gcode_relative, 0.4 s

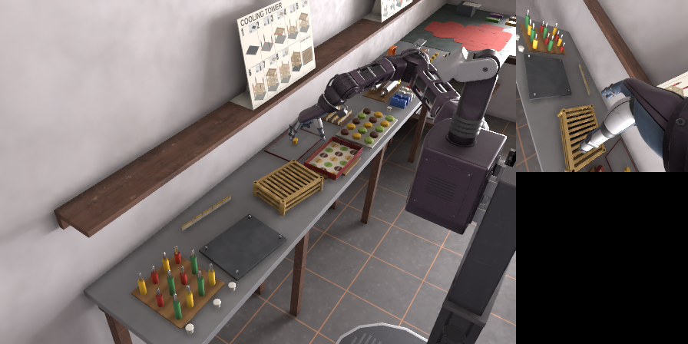R 491 -53 308, 0 0 -100, 84 54 0, 81, tips 13 -11 103, 20 89 104, 5 90 105, -9 33 56, -18 33 50. Base. Camera -94 997 1090, 47 -64 -61, -80 -60 1

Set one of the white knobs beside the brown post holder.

G91 G1 X-0.5 Y0.5 Z0.2
M100 (base) 9.5 36.5 6.2
